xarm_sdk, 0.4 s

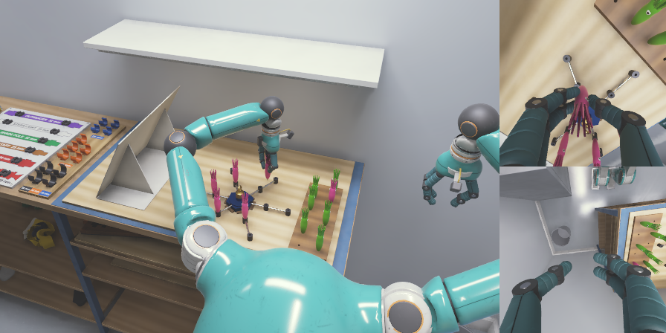R 358 -272 329, 16 1 -99, 0 100 1, 31, tips 0 -25 145, 12 24 147, -12 23 147. L 559 240 135, 5 4 -100, -73 -68 -7, 9, tips 0 14 144, 12 -12 146, -12 -12 146. Base. Camera -486 -124 975, 74 30 -60, 38 -92 0
right.set_servo_cartesian([358.3, -272.0, 329.4, 179.6, 9.2, -180.0])
right.set_gripper_position(210)
right.move_thumb(0.0, -24.7, 145.4)
right.move_index(11.5, 23.7, 146.9)
right.move_middle(-11.5, 23.5, 146.9)
left.set_servo_cartesian([558.9, 240.0, 135.2, -176.2, -0.3, -47.1])
left.set_gripper_position(61)
left.move_thumb(0.0, 14.3, 144.1)
left.move_index(11.5, -11.9, 146.2)
left.move_middle(-11.5, -11.7, 146.0)
base.move(0.0, 0.0, 0.0)

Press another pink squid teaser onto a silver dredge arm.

right.set_servo_cartesian([358.1, -272.3, 329.5, 179.6, 9.2, -180.0])
right.set_gripper_position(209)
right.move_thumb(0.0, -24.2, 145.6)
right.move_index(11.5, 23.6, 147.0)
right.move_middle(-11.5, 23.4, 147.0)
left.set_servo_cartesian([561.0, 267.9, 105.3, -176.0, 0.3, -48.0])
left.set_gripper_position(0)
left.move_thumb(0.0, -22.5, 119.2)
left.move_index(11.5, 19.4, 128.4)
left.move_middle(-11.5, 18.6, 129.1)
base.move(-0.1, 0.2, 0.0)
